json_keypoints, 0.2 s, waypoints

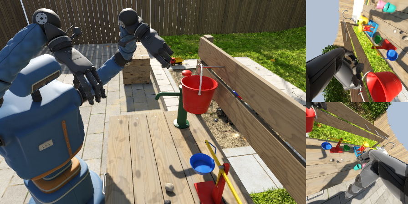R 535 12 1267, 0 0 -100, 100 0 0, 96, tips 17 -13 122, 29 106 123, 6 107 125, -18 107 121. L 647 310 1292, 42 57 -71, -81 58 -1, 16, tips 17 -23 108, 26 -66 110, 6 -45 63, -14 -42 57. Camera 1017 -300 1568, -49 68 -54, 81 59 0
{"right": {"points": [534.6, 11.8, 1386.8, 476.8, 11.8, 1266.7, 592.8, 11.8, 1266.9], "thumb": [16.9, -12.7, 121.9], "index": [29.1, 105.9, 123.5], "middle": [5.6, 107.0, 124.6], "ring": [-18.0, 106.8, 121.1]}, "left": {"points": [596.9, 241.6, 1376.9, 632.6, 320.4, 1291.9, 661.7, 299.5, 1292.2], "thumb": [17.4, -23.4, 108.1], "index": [25.7, -66.1, 109.9], "middle": [5.6, -45.4, 63.5], "ring": [-13.5, -42.4, 57.1]}}

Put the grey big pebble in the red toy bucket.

{"right": {"points": [535.6, 12.6, 1387.0, 477.4, 12.4, 1267.1, 593.4, 12.5, 1266.9]}, "left": {"points": [601.5, 285.3, 1350.4, 650.4, 362.1, 1271.4, 666.8, 348.0, 1270.8], "thumb": [18.2, -25.7, 106.7], "index": [24.6, -58.5, 106.2], "middle": [5.6, -45.5, 63.4], "ring": [-13.5, -42.4, 57.0]}}
